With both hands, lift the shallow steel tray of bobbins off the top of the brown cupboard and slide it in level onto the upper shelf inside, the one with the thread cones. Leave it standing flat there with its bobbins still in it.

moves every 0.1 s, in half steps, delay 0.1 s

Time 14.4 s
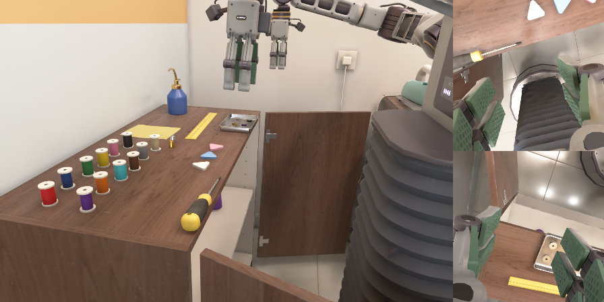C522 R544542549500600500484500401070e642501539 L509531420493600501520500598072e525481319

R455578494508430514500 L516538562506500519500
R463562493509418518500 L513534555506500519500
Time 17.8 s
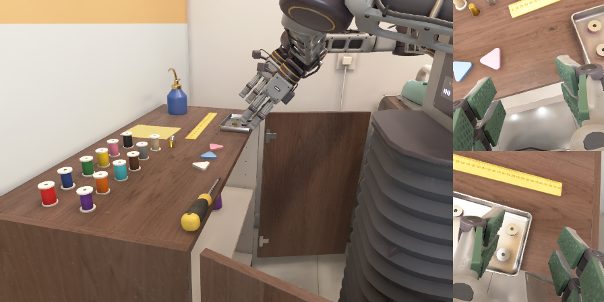C522 R519564537441579515523500597046e652511538 L518565475441580512521500598070e536489372

R478550509500500500478
R489540504
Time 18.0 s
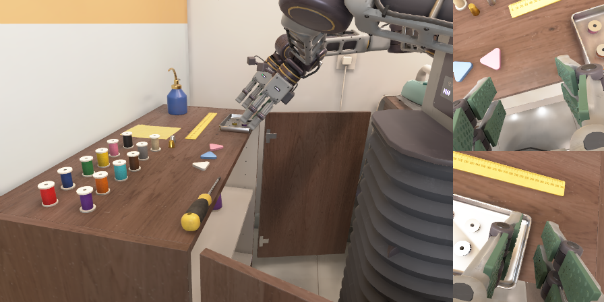C522 R515570539441580514524500597014e648509538 L518565475441580512521500598070e536489372

R496528501
R499522498
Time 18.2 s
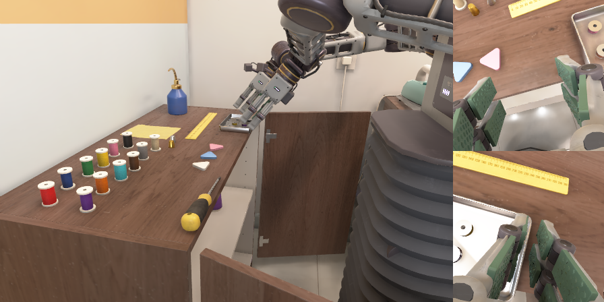C522 R514575540441580514524500597014e646509538 L518565475441580512521500598070e536489372

R501512497500500500500
R501502497500500500486
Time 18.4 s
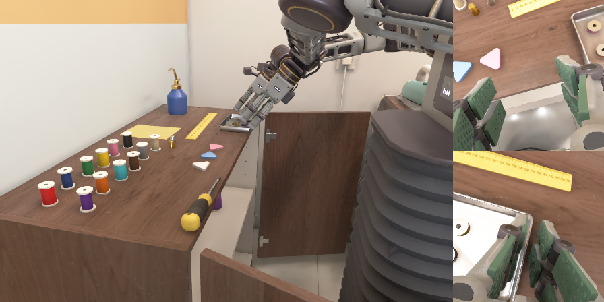C522 R514577540441580514523500597014e646509539 L518565475441580513521500598070e536489372

R501496497
R501494497
